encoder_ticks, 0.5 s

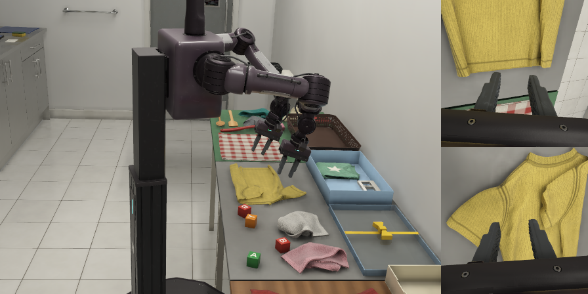R joints 84 22 -112 86 -69 13 80, 412 -73 899, -29 7 -95, -92 24 30, 36. L joints 93 23 -128 89 -68 20 48, 402 174 896, -35 10 -93, -90 24 37, 35. Torso joints 829. Base. Camera -427 -1701 1705, 31 88 -37, 95 -31 4
3007,2293,774,3032,1265,2196,2954,36,3110,2314,591,3060,1278,2272,2592,35,829,0,0,2048

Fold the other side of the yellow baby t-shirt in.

3044,2290,757,3049,1304,2038,2975,44,3154,2392,599,3167,1406,2071,2634,44,825,0,0,2048
